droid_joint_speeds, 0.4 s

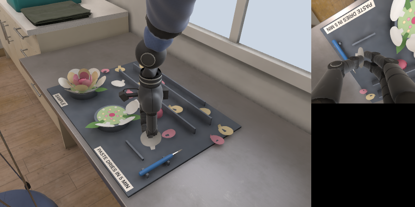R joints 53 91 -98 121 -48 -21 72, 363 -588 96, 3 1 -100, 77 63 3, 0, tips 0 -9 176, 15 10 178, -15 10 178. Torso joints 922. Base. Camera -132 -900 634, 69 41 -60, 53 -85 3

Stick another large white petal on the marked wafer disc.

[0.02, -0.01, 0.03, 0.01, -0.07, 0.02, 0.05, 1.00, 0.000, 0.000, 0.000, 0.000, 0.000, 0.000, 0.000, 0.000, 0.000, 0.001, 0.000, 0.000, 0.000]
